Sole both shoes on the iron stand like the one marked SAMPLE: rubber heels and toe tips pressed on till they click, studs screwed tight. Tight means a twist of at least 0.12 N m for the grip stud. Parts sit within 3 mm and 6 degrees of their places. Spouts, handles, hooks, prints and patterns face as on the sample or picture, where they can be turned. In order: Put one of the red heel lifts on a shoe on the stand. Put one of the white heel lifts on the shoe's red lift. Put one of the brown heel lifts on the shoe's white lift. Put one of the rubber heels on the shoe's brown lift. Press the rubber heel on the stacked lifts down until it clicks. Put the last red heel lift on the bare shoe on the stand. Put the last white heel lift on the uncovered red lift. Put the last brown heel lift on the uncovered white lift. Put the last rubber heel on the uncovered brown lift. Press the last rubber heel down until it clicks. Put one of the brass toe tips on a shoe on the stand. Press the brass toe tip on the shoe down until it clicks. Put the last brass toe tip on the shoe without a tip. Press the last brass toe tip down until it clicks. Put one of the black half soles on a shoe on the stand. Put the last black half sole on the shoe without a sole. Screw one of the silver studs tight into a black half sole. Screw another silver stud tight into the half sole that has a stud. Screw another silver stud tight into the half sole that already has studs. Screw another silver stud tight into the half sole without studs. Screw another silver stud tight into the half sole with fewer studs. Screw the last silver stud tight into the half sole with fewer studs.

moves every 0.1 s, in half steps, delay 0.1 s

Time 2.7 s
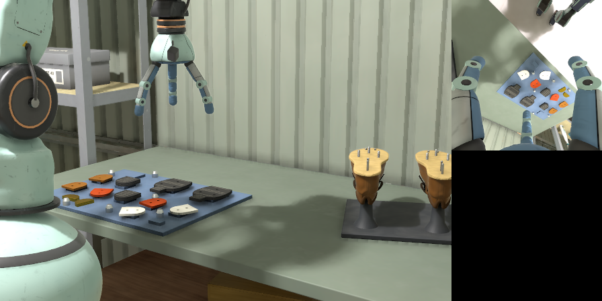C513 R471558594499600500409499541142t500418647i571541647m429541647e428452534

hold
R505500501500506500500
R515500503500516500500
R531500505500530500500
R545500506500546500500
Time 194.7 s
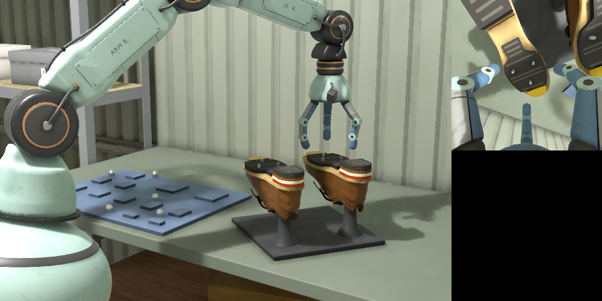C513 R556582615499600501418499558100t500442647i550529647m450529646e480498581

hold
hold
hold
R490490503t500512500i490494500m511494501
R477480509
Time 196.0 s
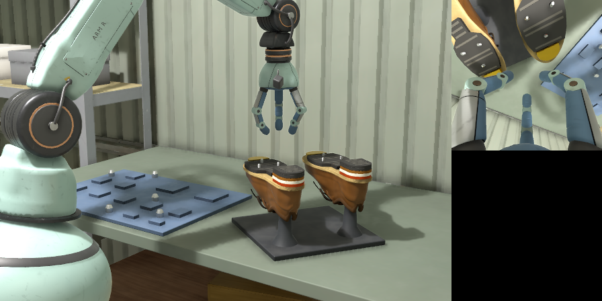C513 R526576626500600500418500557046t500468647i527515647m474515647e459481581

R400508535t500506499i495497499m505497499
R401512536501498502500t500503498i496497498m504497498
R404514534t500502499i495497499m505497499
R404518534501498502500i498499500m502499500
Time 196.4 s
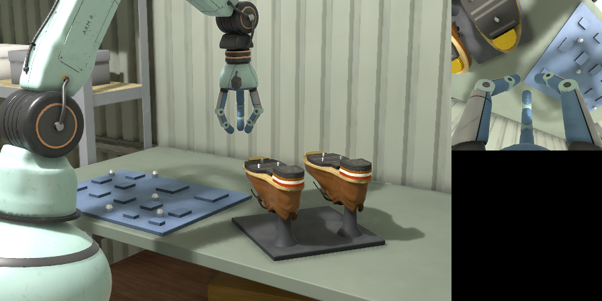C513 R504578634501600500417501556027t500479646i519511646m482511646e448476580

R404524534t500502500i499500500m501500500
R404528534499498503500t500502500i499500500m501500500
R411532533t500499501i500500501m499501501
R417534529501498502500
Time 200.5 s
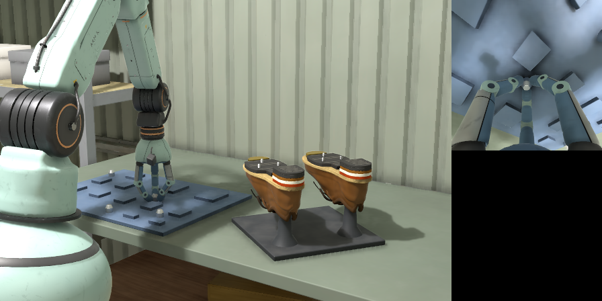C513 R453625652499600500411500545013t500485647i512507647m487508647e441489606

R500490500i489494494
R500480500
R503464498
R506452494500498500500
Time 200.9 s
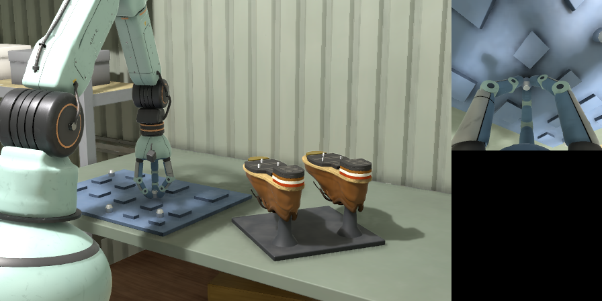C513 R453621652500600500411500545013t500485646i512507647m487507646e441488605

R513446490500494500500
R518444487500492500500
R523446484500490500500
R528450481500490500500
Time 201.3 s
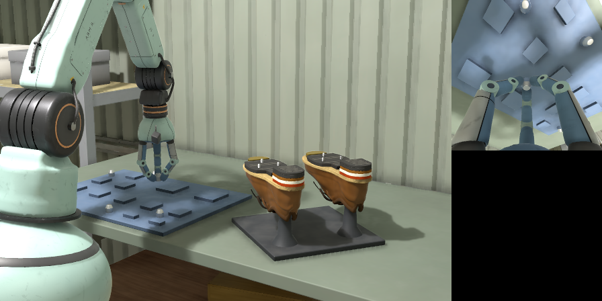C513 R456609650500600501409499541013t500485646i512507647m487507646e439482597

R534452478500488500500
R536454475498486501500
R543456471497484499500
R547460469499482498500
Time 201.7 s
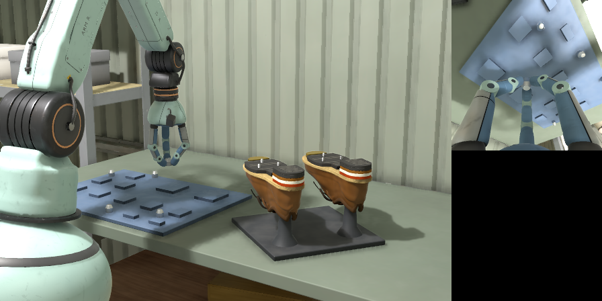C513 R464599644499600501405499531013t500485646i512507647m487507646e439476588

R555460464500480500500
R563460457500478500500
R572456452499474498500
R574454448499472498500m510493494
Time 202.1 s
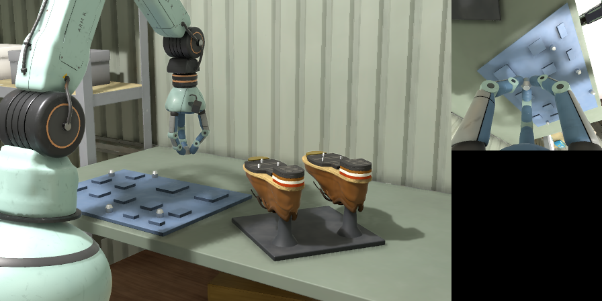C513 R477590636499600501401499515013t500485646i512507647m487507646e439473580

R574456448497472499500
R577458449497472499500
R577464449499474498500
R574472448499478498500
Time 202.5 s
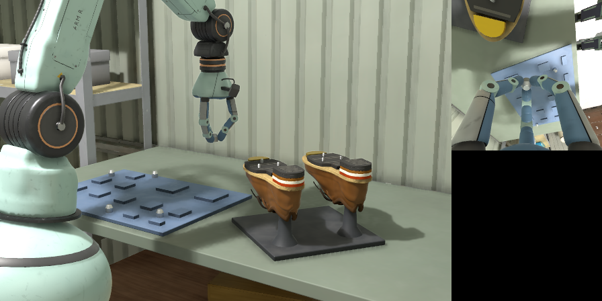C513 R493580624499600501400499494013t500485646i512507647m487507646e441471574

R569480451497480499500
R566486455499482498500
R565496456499486498500
R559506459499488498500
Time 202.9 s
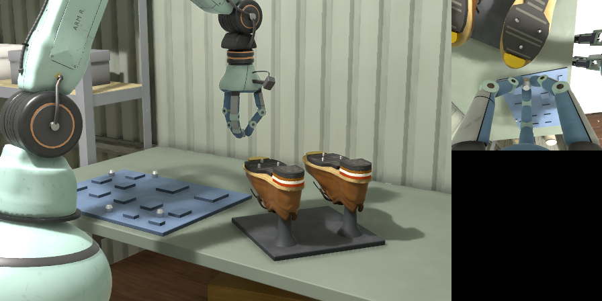C513 R509576614499600501402500479013t500485646i512507647m487507646e445472572

R548516468
R534522478500498500500
R516520488
R505514497
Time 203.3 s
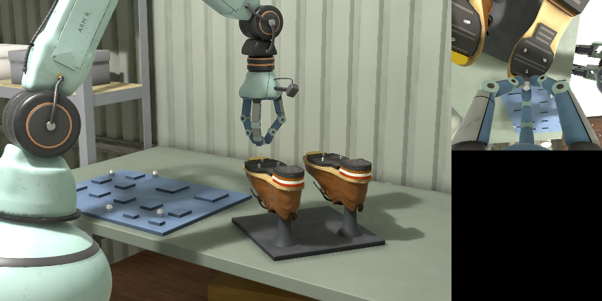C513 R518580607499600501403499475013t500485646i512507647m487507646e451474572

R500508500499500498500
R500502500
hold
hold
hold
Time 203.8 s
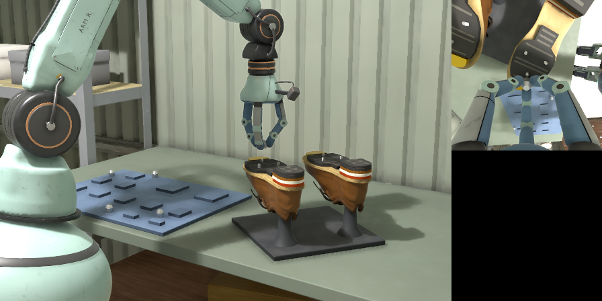C513 R518581607500600500403500475013t500485646i512507647m487507646e452475573

R500512500500498500500
R499524498500496500500
R499524498500496500500
R500518500500496500500
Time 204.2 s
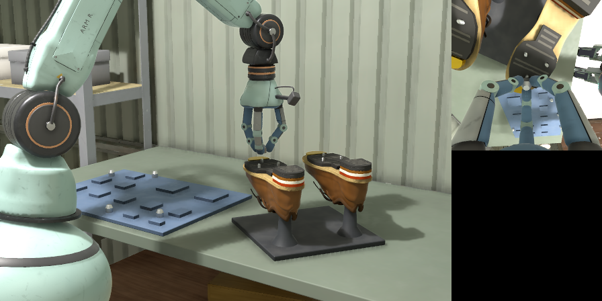C513 R518584607500600500404500473013t500485646i512507647m487507646e453475573

R498512501
R500508500
R500508500
R500508500
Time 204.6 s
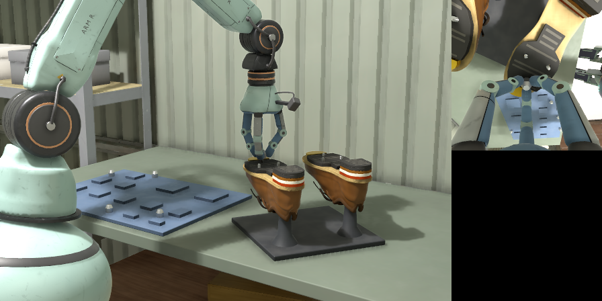C513 R518587607500600500404500472013t500485646i512507647m487507646e454476574

R500508500
R500506500
hold
hold
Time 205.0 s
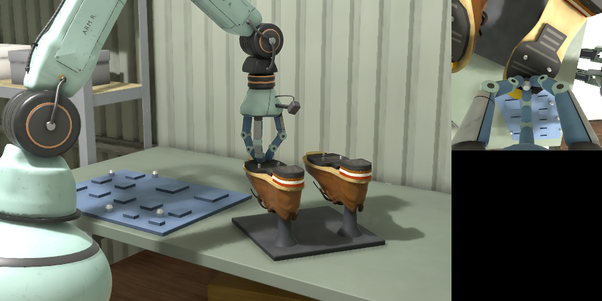C513 R518588607500600500404500472013t500485646i512507647m487507646e455476574

R500500500500530500500
R500500500500562500500
R500500500500586500500
R500500500500600500500
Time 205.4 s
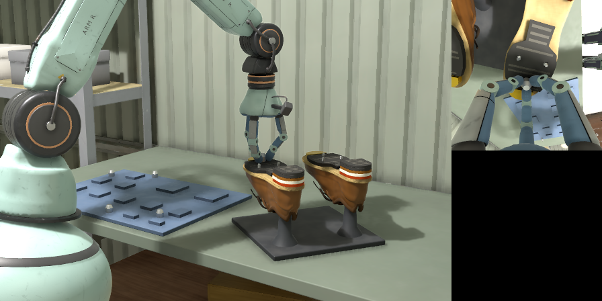C513 R518588607500600500400500503013t500485646i512507647m487507646e455476574

R500500500500606500500
R500500500500608500500
R500500500500608500500
R501500497500608500500
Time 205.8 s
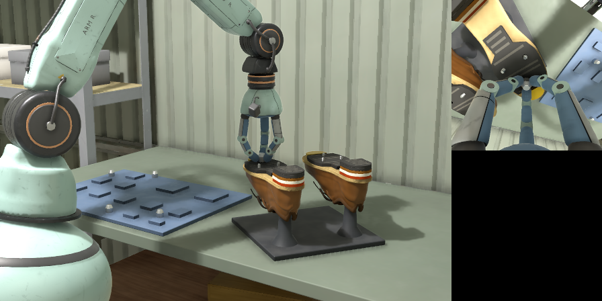C513 R518588607500600500434500575013t500485646i512507647m487507646e455476574

R499500498500608500500
R499500498500608500500
R499500498500610500500
R499500498500608500500
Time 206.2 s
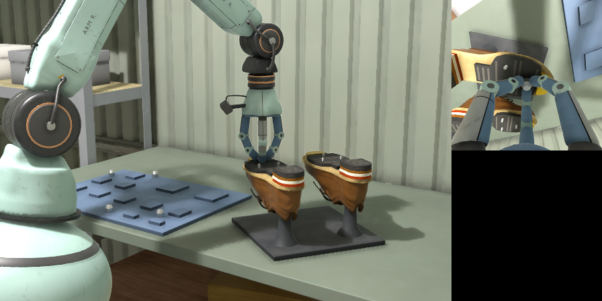C513 R518588607500600500510500599013t500486646i512507647m487507646e455476574

R499500498500610500500
R499500498500608500500
R499500498500608500500
R500500500500608500500
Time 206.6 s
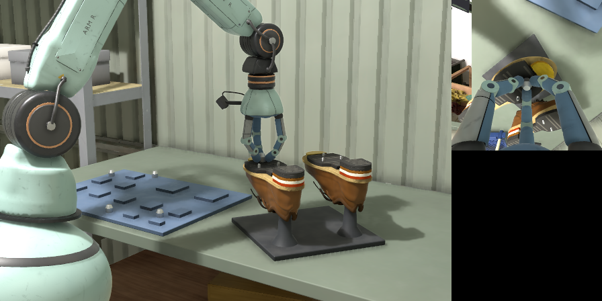C513 R518588607500600500580500560013t500486646i512507647m487507646e455476574

R500500500500608500500
R498500501500610500500
R498500501502610499500
R500500500502610499500
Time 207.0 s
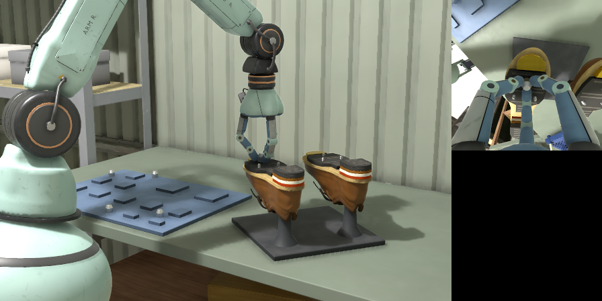C513 R518588607499600500598501482013t500486646i512507647m487507646e455477575

R500500500500610500500
R500500500500610500500
R500500500500608500500
R500498500500608500500
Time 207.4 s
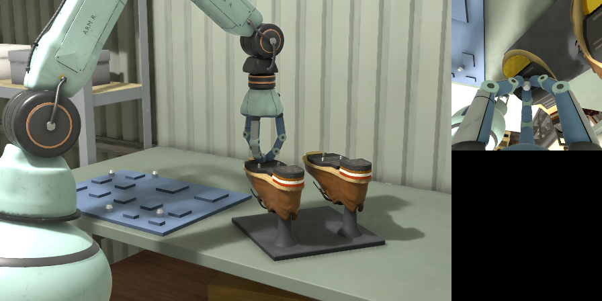C513 R518588607499600500552500415013t500486646i512507647m487507646e455477575

R501500502500608500500
R501500502500608500500
R500498500501608497500
R500500500499606498500
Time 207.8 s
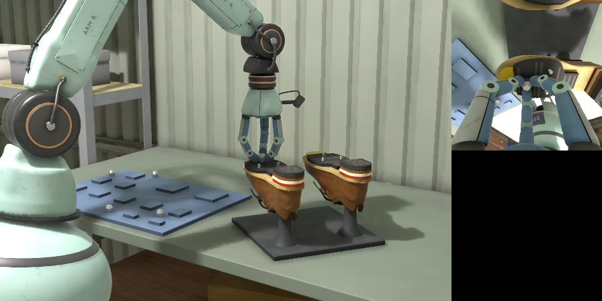C513 R518588607499600500472500404013t500486646i512507647m487507646e455477575

R501500502500592500500
R501498502500572500500
R500498500500542500500
hold
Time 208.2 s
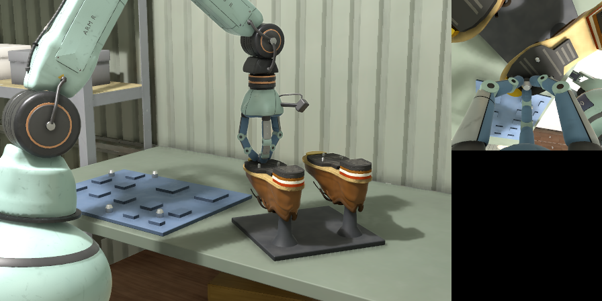C513 R518588607499600500421499438013t500486646i512507647m487507646e455477575

hold
R503498501500496500500t500506498i491495496m508494496
R501498502500488500500t500502500i497498499m503498499
R501498502502470499500t500499500i501500500m499500500
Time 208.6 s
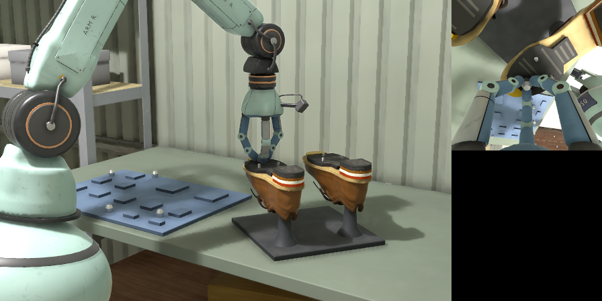C513 R518588607499600500421499438013t500486646i512508647m487508647e455477575

R500498500502450499500t500497500i503501500m497501500
R500498500500424500500t500496499i503501499m497502499
R500498500500404500500
R500498500500394500500t500499500m499501500
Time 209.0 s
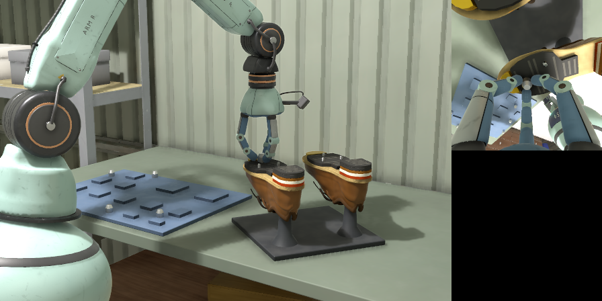C513 R518588607499600500457500410020t500482646i515509647m484509646e455477574

R500498500500390500500t500499500i502501500
R500498500500390500500
R498498501500390500500t500499500m499500500
R497500499500390500500
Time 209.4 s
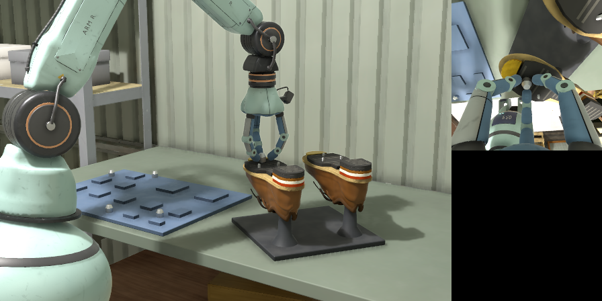C513 R518587607499600500537501407023t500481646i517510647m483510647e455476574

R499500498500390500500
R502500499500392500500
R500500500500390500500
R500500500500390500500
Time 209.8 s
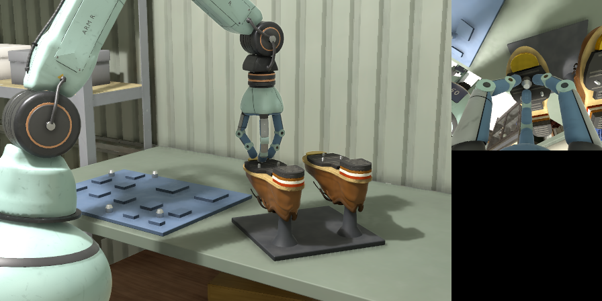C513 R518587607499600500594501465024t500481646i517510647m482510646e454476574

R500500500500392500500
R500500500498392501500
R500500500498390501500
R500500500500390500500
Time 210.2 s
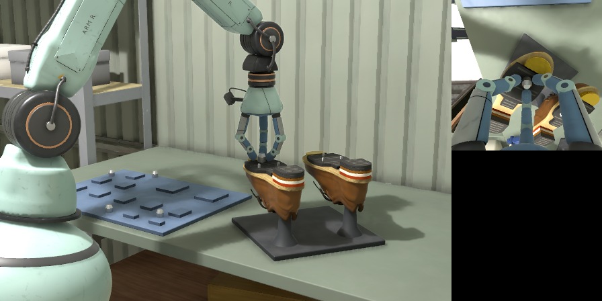C513 R518587607499600500589501546024t500481646i517510647m482510646e455476574

R501500497500392500500
R502498499500392500500
R500500500500390500500
R500500500500392500500
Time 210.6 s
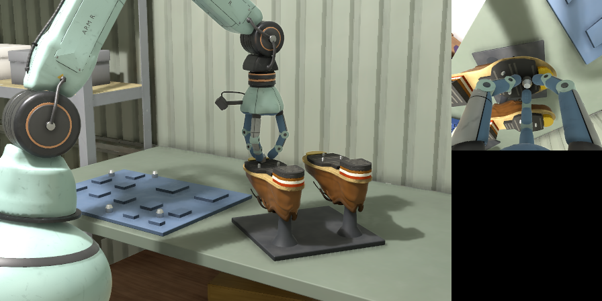C513 R518587607499600500525500597024t500481646i517510647m482510646e455476574

R500500500500392500500
R500502500500390500500
R500502500498392501500
R501500502500390500500
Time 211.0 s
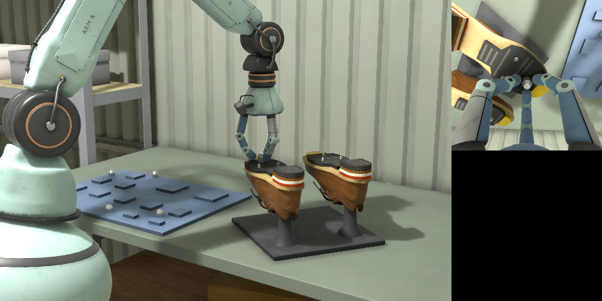C513 R518588607499600500446499584024t500481646i517510647m482510646e455476574

R501500502500390500500
R500502500500392500500
R500502500500394500500
R500500500500406500500
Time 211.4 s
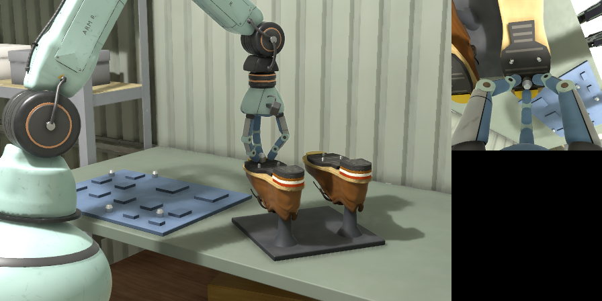C513 R518588607499600500402499517024t500481646i517510647m482510646e455477574

R500500500500426500500
R500500500500460500500
R500500500500486500500
hold
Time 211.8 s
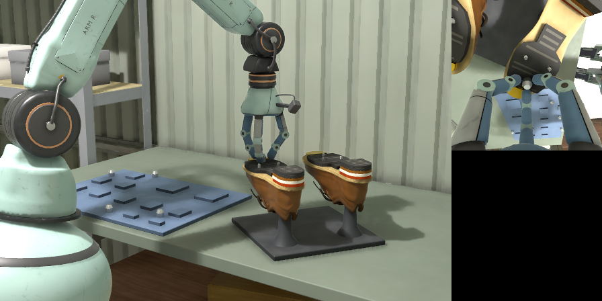C513 R518588607499600500404499472024t500481646i517510647m482510646e455477574

hold
R500500500500506500500t500504501i496497500m504498500
R500500500500510500500
R500502500500510500500t500504500i496497500m504498500
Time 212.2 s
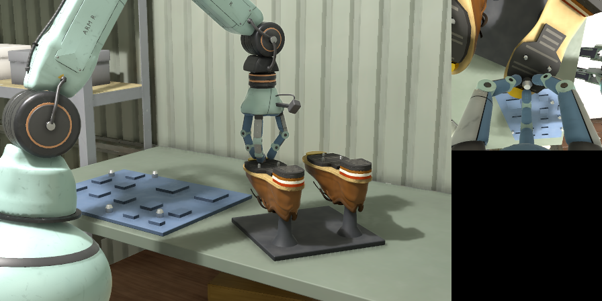C513 R518588607499600500403499475020t500482647i516509647m484509647e455477574

R500502500500514500500t500506500i495497500m504498500
R500500500500530500500i499500500m501500500
R500500500500550500500t500502499i496498498m503498498
R500502500500576500500t500506496i489495494m510494495
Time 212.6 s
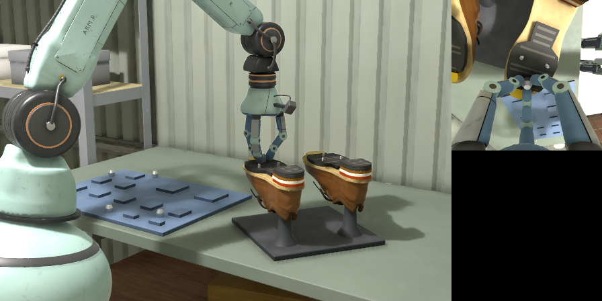C513 R518588607499600500400499493015t500486648i514508648m486509647e455477574

R500502500500596500500t500511493i483491490m515490491
R500500500500604500500t500513493i482491489m516490490
R500500500500608500500
R500500500499610498500i483491490
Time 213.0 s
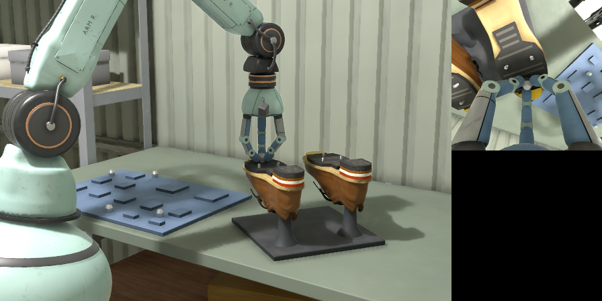C513 R518588607499600500421499561013t500487646i513507646m487507646e455477574

R500500500499608498500
R500500500500608500500t500511494
R500500500500608500500
R500500500500608500500
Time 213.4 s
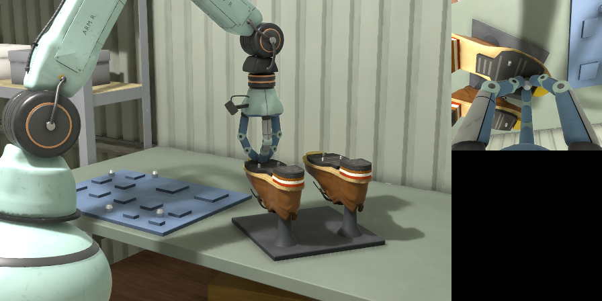C513 R518588607499600500491500600012t500487646i513507646m487507646e455476574

R500500500502610499500
R500500500502610499500
R500500500500610500500
R501500502500608500500
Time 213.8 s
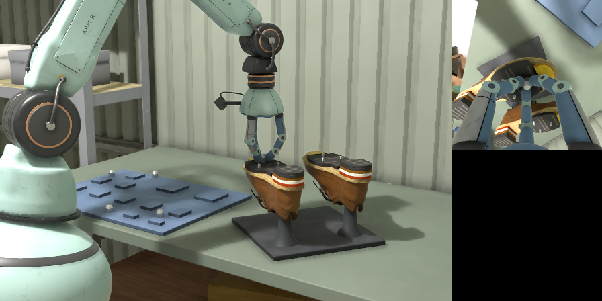C513 R518588607500600500568500574012t500487646i513507646m487507646e455476574

R501500502500608500500
R500500500500608500500t500512494i483493491m516493491
R500500500500606500500
R500500500500608500500
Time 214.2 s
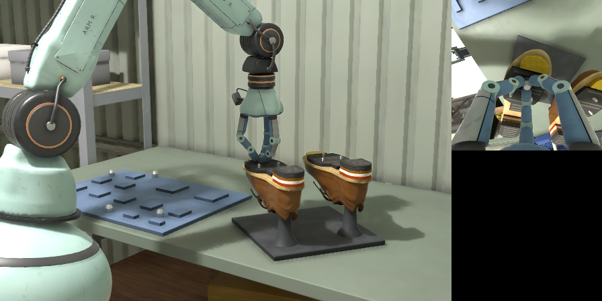C513 R518588607499600500600501501012t500486646i513506646m487507646e455477575

R502500499502610499500
R502500499502610499500
R500500500500608500500
R500500500500606500500
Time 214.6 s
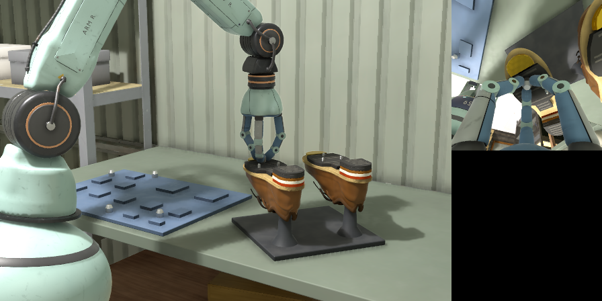C513 R518588607499600500568501427012t500486646i513506646m487507646e455476574

R502500499500610500500
R502500499500610500500
R500500500500608500500
R500500500500608500500
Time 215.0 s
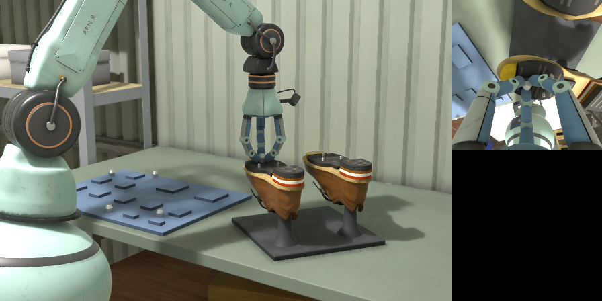C513 R518588607499600500492500400012t500486646i513506646m487507646e455477575

R500500500500606500500
R500500500500592500500
R500500500500572500500
R500500500500542500500
